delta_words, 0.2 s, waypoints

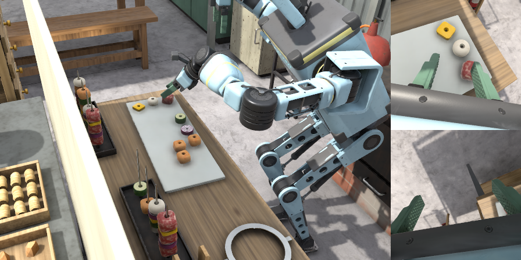R 108 612 1542, 0 100 0, 20 0 -98, 110. L -84 757 1271, -68 71 19, 26 0 97, 52. Base. Camera 848, 1 59 81, 100 -2 0

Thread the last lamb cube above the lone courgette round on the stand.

R right 0 tipaway 0 L left 1 down 16 away 36 cw 3 B500500500
